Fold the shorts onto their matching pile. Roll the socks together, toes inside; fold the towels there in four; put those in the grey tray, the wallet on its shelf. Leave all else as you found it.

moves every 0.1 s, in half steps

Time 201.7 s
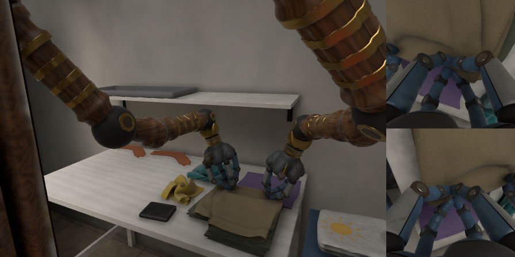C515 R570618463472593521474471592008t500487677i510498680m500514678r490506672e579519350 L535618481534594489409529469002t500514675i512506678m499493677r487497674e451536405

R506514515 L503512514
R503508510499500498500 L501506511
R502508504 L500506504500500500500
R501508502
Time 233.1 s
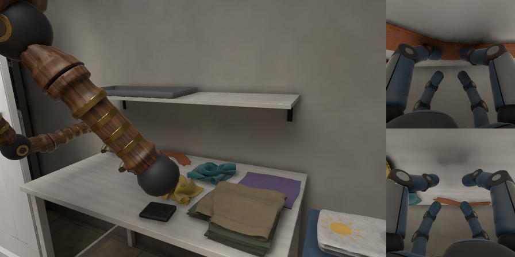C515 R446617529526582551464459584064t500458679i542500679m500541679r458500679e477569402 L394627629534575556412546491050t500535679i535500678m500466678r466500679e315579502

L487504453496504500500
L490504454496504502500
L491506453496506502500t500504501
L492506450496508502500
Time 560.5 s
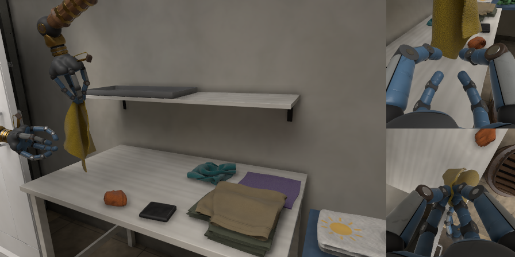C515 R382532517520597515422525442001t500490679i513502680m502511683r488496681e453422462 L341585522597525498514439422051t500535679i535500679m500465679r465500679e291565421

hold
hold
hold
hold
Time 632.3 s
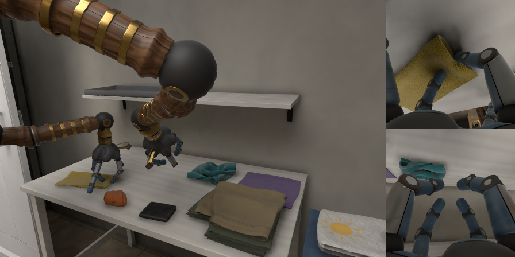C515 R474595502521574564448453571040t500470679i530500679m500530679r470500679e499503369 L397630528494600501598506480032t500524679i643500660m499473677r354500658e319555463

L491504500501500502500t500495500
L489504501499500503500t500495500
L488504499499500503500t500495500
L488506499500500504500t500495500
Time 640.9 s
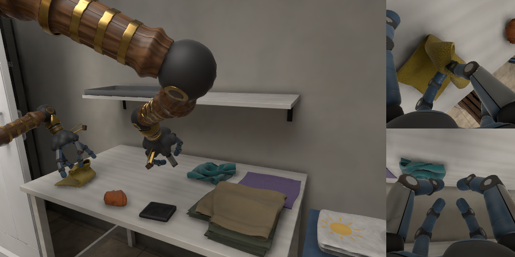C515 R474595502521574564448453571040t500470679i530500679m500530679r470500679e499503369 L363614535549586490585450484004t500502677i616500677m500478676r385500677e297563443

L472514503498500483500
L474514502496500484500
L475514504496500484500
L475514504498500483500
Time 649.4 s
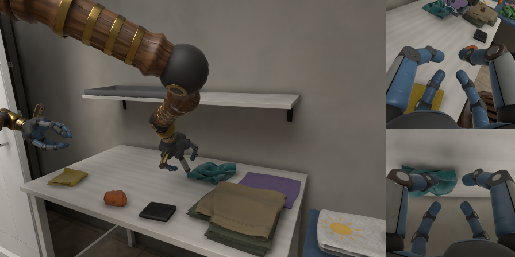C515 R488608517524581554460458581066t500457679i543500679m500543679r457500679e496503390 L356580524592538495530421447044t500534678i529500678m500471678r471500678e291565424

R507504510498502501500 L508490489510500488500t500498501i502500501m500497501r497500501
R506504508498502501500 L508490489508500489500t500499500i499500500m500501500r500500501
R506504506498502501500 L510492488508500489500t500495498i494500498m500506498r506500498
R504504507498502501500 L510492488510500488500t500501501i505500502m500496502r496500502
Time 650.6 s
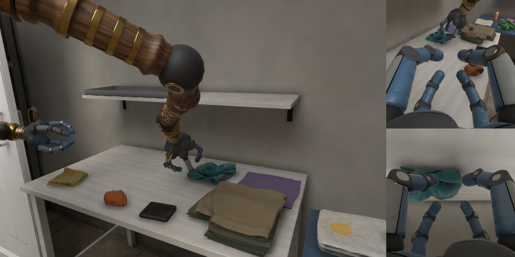C515 R493612523525584549465461585066t500457679i543500679m500543679r457500679e494503399 L364575518599514500510429430044t500532679i532500679m500468679r469500679e291564414

R499498503 L503500494504500495500
R498498501 L501498497503500496500
L499498498
hold
hold
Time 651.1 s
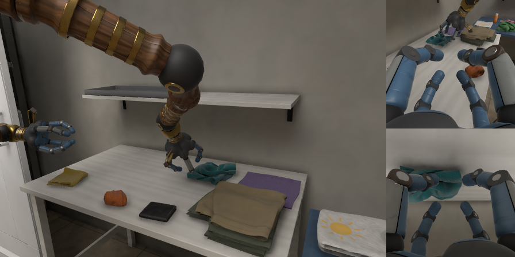C515 R493612523525584549465461585066t500457679i543500679m500543679r457500679e494503399 L364575517599512500509430429044t500532679i532500679m500468679r469500679e291564413

R500498504496500500500
R501500511492502502500
R504504516489502506500
R503506519486500507500e492470561
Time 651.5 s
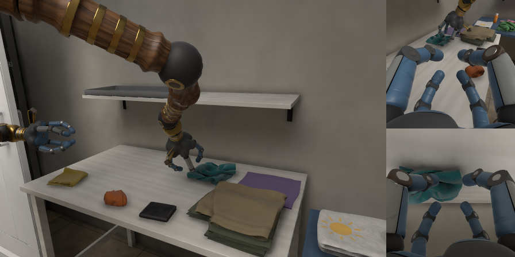C515 R494613525523587544466465587066t500457679i543500679m500543679r457500679e493500405 L364575517599512500509430429044t500532679i532500679m500468679r469500679e291564413

R506506520484500508500
R504506520484500508500
R502510517483500507500
R504510516483500507500
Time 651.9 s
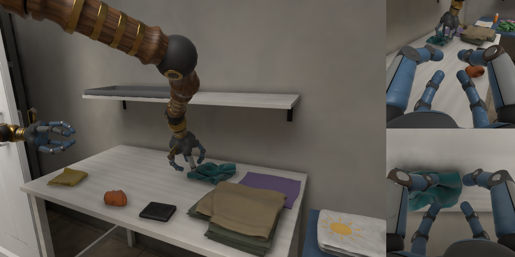C515 R495615530518593533468474591066t500457679i543500679m500543679r457500679e490496417 L364575517599512500509430429044t500532679i532500679m500468679r469500679e291564413

R505512513484500508500
R504514512486500507500
R503518510488500507500e464510548
R499522507489500506500
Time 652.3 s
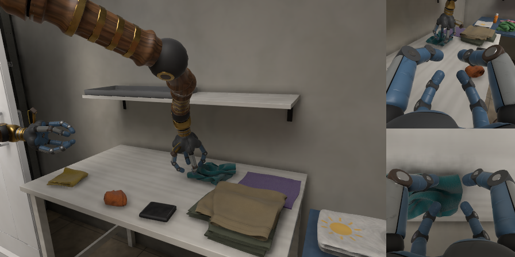C515 R496619532512596523469481593066t500457679i543500679m500543679r457500679e484497427 L364575517599512500509430429044t500532679i532500679m500468679r469500679e291564413

R500526504490500503500
R499528503492500502500
R501524502496500502500
R500522500496500502500
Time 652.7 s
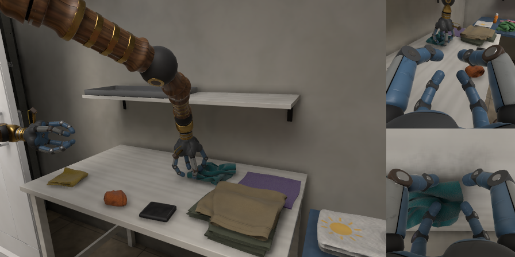C515 R496626533509598517470487594066t500457679i543500679m500543679r457500679e477502433 L364575517599512500509430429044t500532679i532500679m500468679r469500679e291564413

R500516500
R499510498
hold
hold
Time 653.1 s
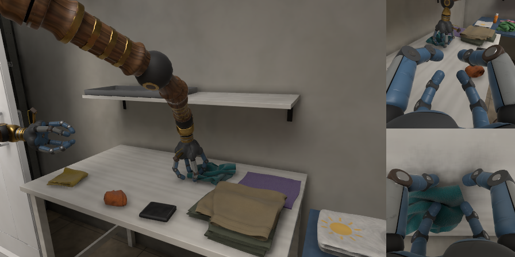C515 R496629533508598515470488595066t500457679i543500679m500543679r457500679e473504435 L364575517599512500509430429044t500532679i532500679m500468679r469500679e291564413

hold
hold
hold
R499498498498500501500
R499500498
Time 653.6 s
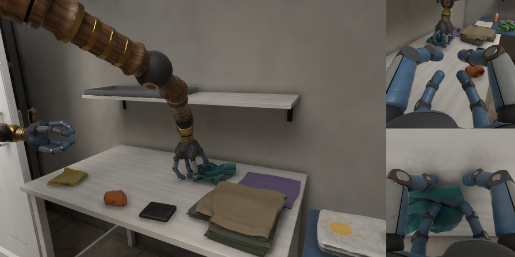C515 R496629533508599515470488595066t500457679i543500679m500543679r457500679e473504435 L364575517599512500509430429044t500532679i532500679m500468679r469500679e291564413

hold
R497498499
hold
R496500497
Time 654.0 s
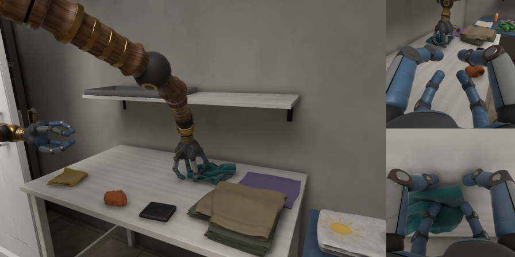C515 R496629534508599515470488595065t500458679i543500679m500543679r457500679e472504436 L364575517599512500509430429044t500532679i532500679m500468679r469500679e291564413

hold
hold
R499498498
R499500498t500499500
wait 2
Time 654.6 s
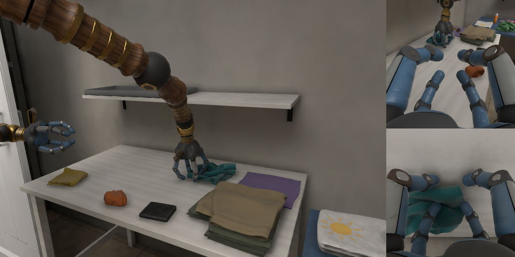C515 R496629534508599514470488595065t500458678i543500679m500543679r457500679e472505436 L364575517599512500509430429044t500532679i532500679m500468679r469500679e291564413

hold
Rt500499501
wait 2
R497500499502500499500t500504500i496500500m500495500r505500500
Rt500505500
Ri495500500m500495500r505500500
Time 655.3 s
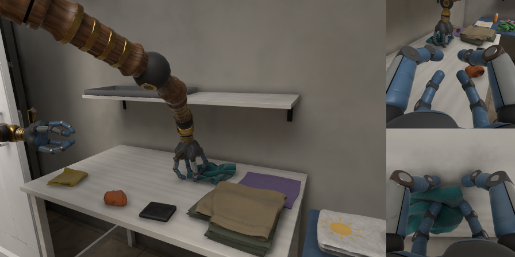C515 R496629534508599515470488595059t500461679i540500679m500540679r460500679e472505436 L364575517599512500509430429044t500532679i532500679m500468679r469500679e291564413

R497500499502500499500t500505500i496500500m500494500r505500500
Rt500504500i496500500m500495500r505500500
Rt500504500i496500500m500494500r505500500
Rt500504501i496500501m500494500r506500500
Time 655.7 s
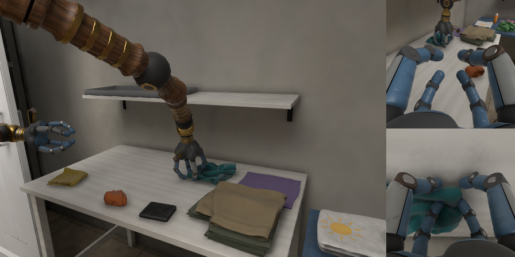C515 R496630534509599515470488595046t500467679i535500679m500533679r466500679e472505436 L364575517599512500509430429044t500532679i532500679m500468679r469500679e291564413

R499500498t500504501i496500501m500494500r506500500
Rt500505500i495500500m500494499r506500499
Rt500506500i494500500m500494500r506500500
Rt500506500i494500500m500494500r506500500
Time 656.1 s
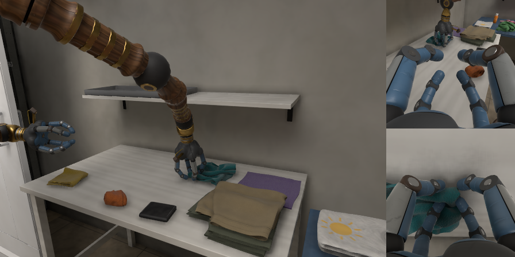C515 R496630534509598515470488595033t500474679i529500679m500527679r472500680e472505436 L364575517599512500509430429044t500532679i532500679m500468679r469500679e291564413

Rt500505500i495500500m500495500r506500500
R498500496t500506500i494500500m500493499r507500499
Rt500506500i494500500m500493499r507500499
Rt500506500i494500500m499493499r507500499
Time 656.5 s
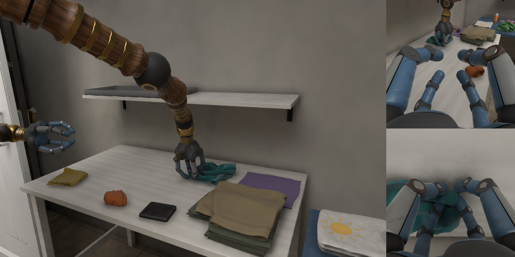C515 R496630534509598515470488595022t500480679i523500680m501522680r476500680e472505436 L364575517599512500509430429044t500532679i532500679m500468679r469500679e291564413

Rt500506500i494500500m499493499r508500499
R496500497t500507499i493500499m499492498r503500498
Rt500507499i493500499m500496498r503500498
Rt500502499i492500499
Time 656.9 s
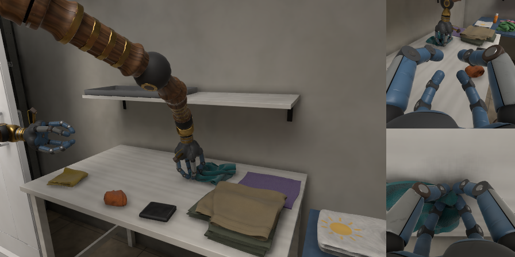C515 R496630534509598515470488595016t500485680i518500680m500520680r476501680e472505436 L364575517599512500509430429044t500532679i532500679m500468679r469500679e291564413

Ri492500498
Ri492500498
Rt500503499i496500498
R498500496t500508496i488500494m500489495r512500494
Rt500514492i481500488m500481489r520500489
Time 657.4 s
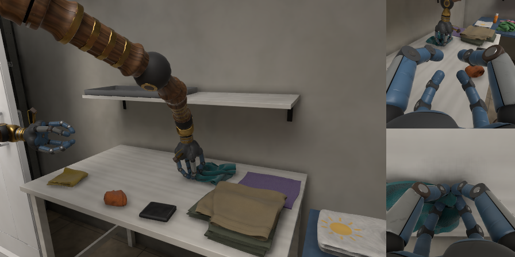C515 R496630534509598515470488595014t500485679i515500680m500519680r477501680e472505436 L364575517599512500509430429044t500532679i532500679m500468679r469500679e291564413

Rt500517490i475500484m500476485r526499485
R498498496t500515491m499478487
hold
hold
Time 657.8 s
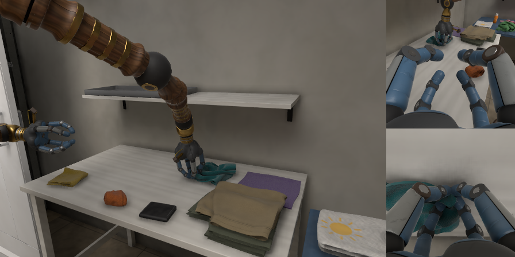C515 R496630533509598515470488595009t500488678i513500679m500516678r479501679e473505435 L364575517599512500509430429044t500532679i532500679m500468679r469500679e291564413

hold
hold
R498494496505500497500
R495490496509498495500
R492482493515496494500
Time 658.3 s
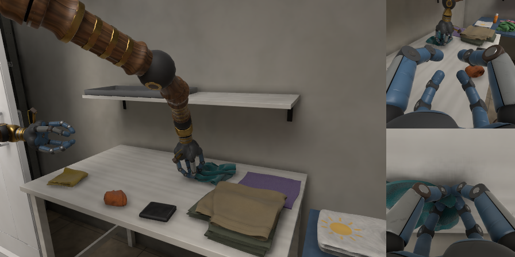C515 R496628533511597520469484594008t500488678i512500679m500516678r479500679e476504432 L364575517599512500509430429044t500532679i532500679m500468679r469500679e291564413

R488474490519496492500
R487468489519496492500
R484466491519496492500
R476464490517490493500e533482460
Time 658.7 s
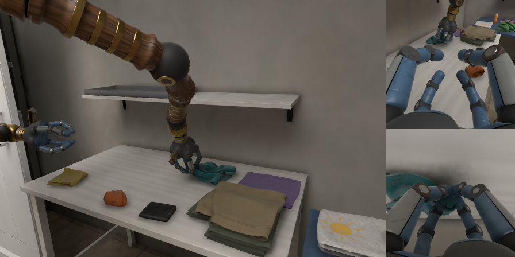C515 R493622532516593534464473589008t500488678i512501679m500516678r479500679e486500421 L364575517599512500509430429044t500532679i532500679m500468679r469500679e291564413

R474460489516486496500e532478463
R471454488514484497500e530480462
R467452488512482498500
R463450490512482496500
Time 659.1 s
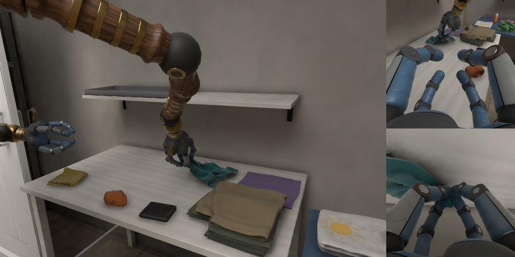C515 R487611530514588545452466581008t500488678i512501678m499516678r479500679e493495412 L364575517599512500509430429044t500532679i532500679m500468679r469500679e291564413

R460452489512484496500
R460452489512486498500
R460452489512484498500
R460452489512484496500
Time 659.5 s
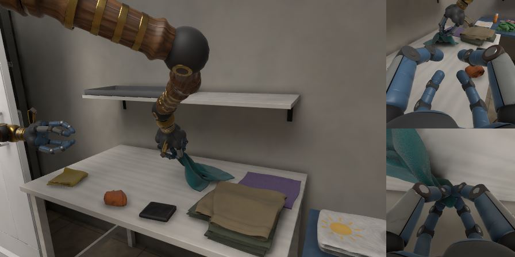C515 R478601528510583554442460571008t500489677i512501678m499516678r479500679e497493403 L364575517599512500509430429044t500532679i532500679m500468679r469500679e291564413

R463452490512484496500
R461450491511484499500e515476481
R461450491507482501500e517464489
R461452491507482501500e515466490
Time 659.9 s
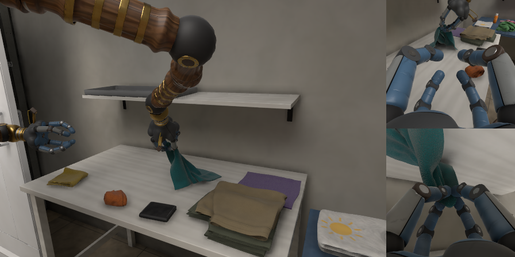C515 R470590526504579561433457561007t500489677i511502678m499516678r479499679e501488397 L364575517599512500509430429044t500532679i532500679m500468679r469500679e291564413

R461452491507482501500e513468491
R460450492505482502500e512466493
R460450492505482502500e512464496
R460452492507482501500e511460499
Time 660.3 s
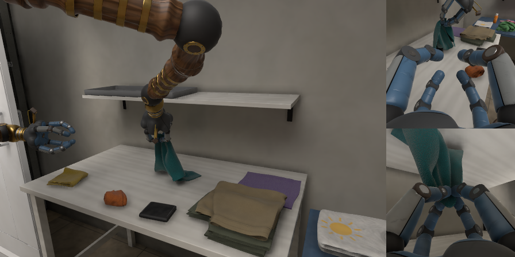C515 R461579525495576565426454549007t500489677i511502678m498516678r479499679e504481394 L364575517599512500509430429044t500532679i532500679m500468679r469500679e291564413

R460452494507482501500e509462500
R460452494507482501500
R460450494507482501500
R460450494505482502500
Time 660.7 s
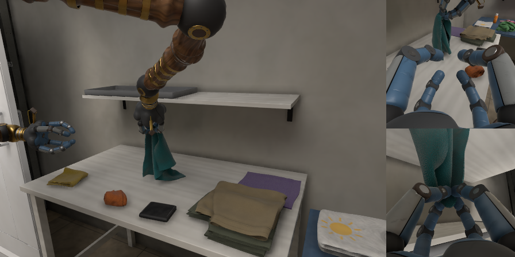C515 R453568524486573567421451537007t500490677i511502678m498516678r479499679e506474393 L364575517599512500509430429044t500532679i532500679m500468679r469500679e291564413

R461450496505480502500
R462450497507482501500
R462450497505484502500
R462448497505484502500
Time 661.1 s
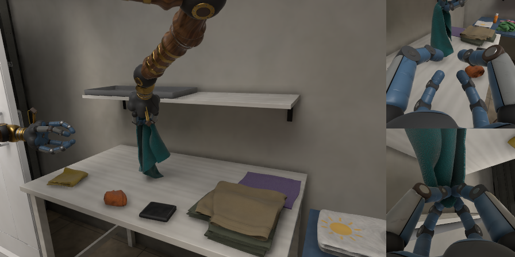C515 R445558523477570568417449524006t500490677i511502678m498516678r479499679e507464394 L364575517599512500509430429044t500532679i532500679m500468679r469500679e291564413

R461448498504486503500
R463448499503486501500
R463448499503486501500
R467452502504488503500
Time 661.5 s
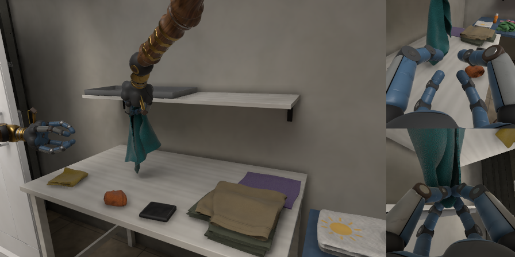C515 R437546523470568567416448515006t500490677i511502678m497516678r479499679e507452397 L364575517599512500509430429044t500532679i532500679m500468679r469500679e291564413

R470460500504490503500
R477470499503492501500
R484478499502494499500
R491488500501496502500
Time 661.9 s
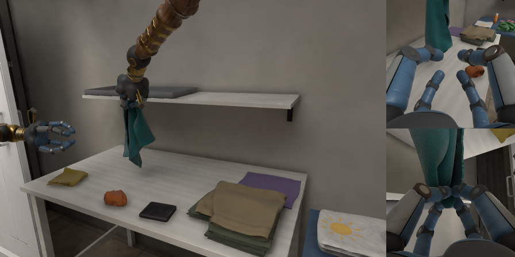C515 R432540524466567566415448510006t500490677i511502678m497516678r479499679e506444399 L364575517599512500509430429044t500532679i532500679m500468679r469500679e291564413

R497496499501498502500
hold
hold
R496498497
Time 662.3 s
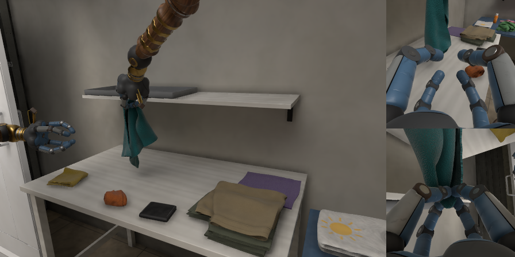C515 R433541524466566566416447509006t500490677i511502678m497516678r479499679e506444400 L364575517599512500509430429044t500532679i532500679m500468679r469500679e291564413

hold
hold
R497498499
hold
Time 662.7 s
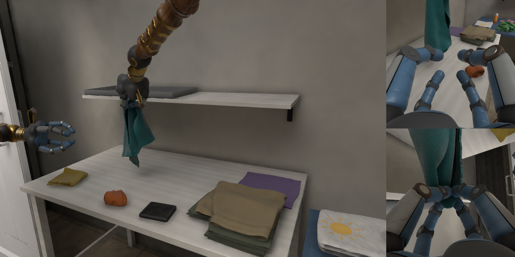C515 R433541524466566566416447509006t500490677i511502678m497516678r479499679e506444400 L364575517599512500509430429044t500532679i532500679m500468679r469500679e291564413

hold
hold
hold
hold
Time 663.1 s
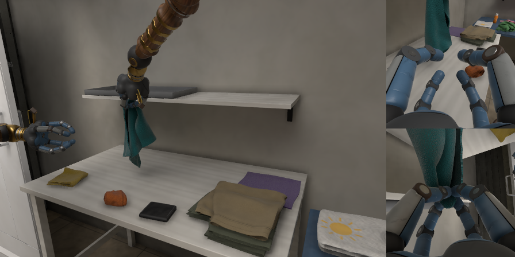C515 R433541524466566566416447509006t500490677i511502678m497516678r479499679e506444400 L364575517599512500509430429044t500532679i532500679m500468679r469500679e291564413

hold
hold
hold
hold
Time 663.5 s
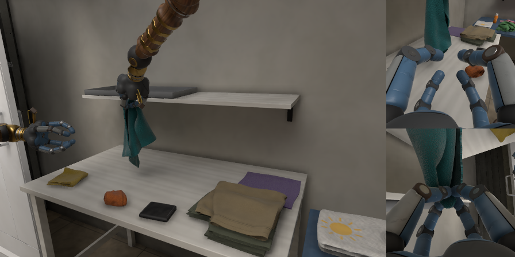C515 R433541524466566566416447509006t500490677i511502678m497516678r479499679e506444400 L364575517599512500509430429044t500532679i532500679m500468679r469500679e291564413

hold
hold
hold
hold
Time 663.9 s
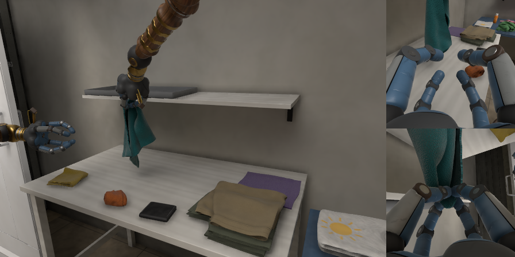C515 R433541524466566566416447509006t500490677i511502678m497516678r479499679e506444400 L364575517599512500509430429044t500532679i532500679m500468679r469500679e291564413

hold
hold
hold
hold
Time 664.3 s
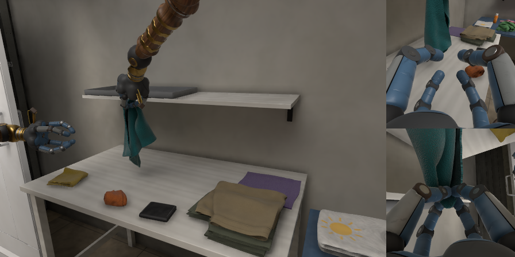C515 R433541524466566566416447509006t500490677i511502678m497516678r479499679e506444400 L364575517599512500509430429044t500532679i532500679m500468679r469500679e291564413

hold
hold
hold
hold
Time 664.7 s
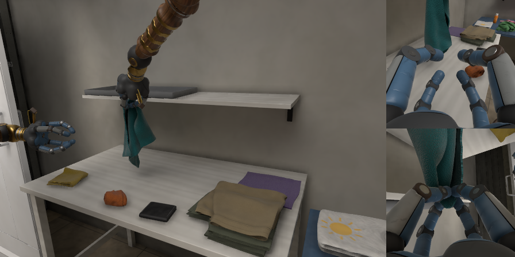C515 R433541524466566566416447509006t500490677i511502678m497516678r479499679e506444400 L364575517599512500509430429044t500532679i532500679m500468679r469500679e291564413

hold
hold
hold
hold
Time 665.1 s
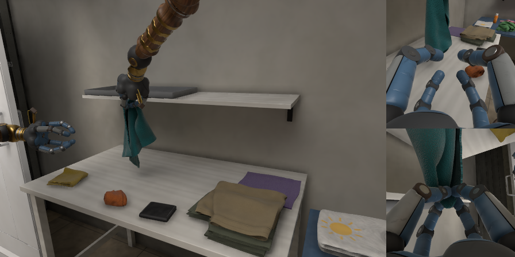C515 R433541524466566566416447509006t500490677i511502678m497516678r479499679e506444400 L364575517599512500509430429044t500532679i532500679m500468679r469500679e291564413

hold
hold
hold
hold
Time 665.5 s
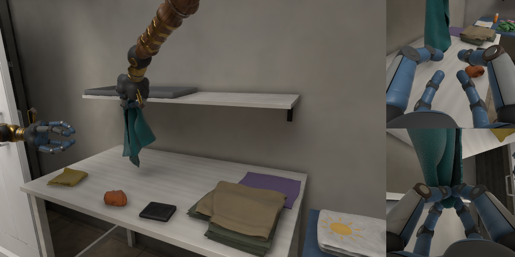C515 R433541524466566566416447509006t500490677i511502678m497516678r479499679e506444400 L364575517599512500509430429044t500532679i532500679m500468679r469500679e291564413

hold
hold
hold
hold
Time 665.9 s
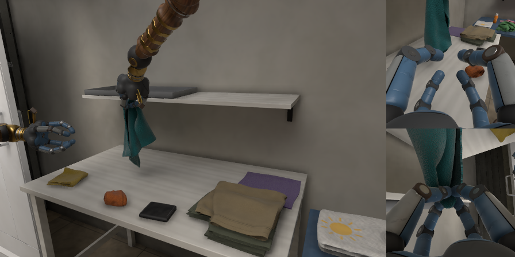C515 R433541524466566566416447509006t500490677i511502678m497516678r479499679e506444400 L364575517599512500509430429044t500532679i532500679m500468679r469500679e291564413

hold
hold
R495498498500504500500 L500500500
R495496498500510500500 L504500500500498500500
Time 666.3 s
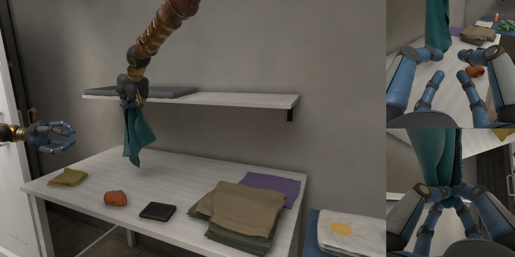C515 R432540524467567567416447511006t500490677i511502678m497516678r479499679e506445399 L365575518599512501509430429044t500532679i532500679m500468679r469500679e291564413

R494496497500516500500 L510500502500496500500
R492494498502520499500 L513500502502496499500
R491494500502524499500 L514502501501496497500
R491494500500524500500 L514502501499494498500
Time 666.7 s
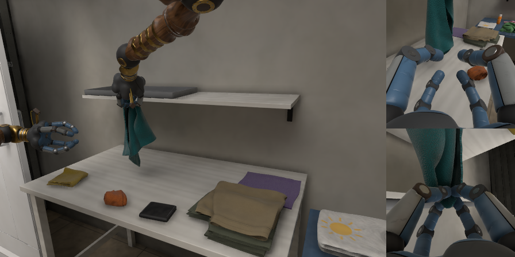C515 R432540524477566571418447523006t500490677i511501678m498515678r479499679e507460394 L368576518599511503510430429044t500532679i532500679m500468679r469500679e291564412

R491496500500524500500e493556504 L513502502500494500500
R491496500502524499500 L513502502502494499500
R491494500502522499500 L514502504502494499500
R491494500502524499500 L515502503500494500500
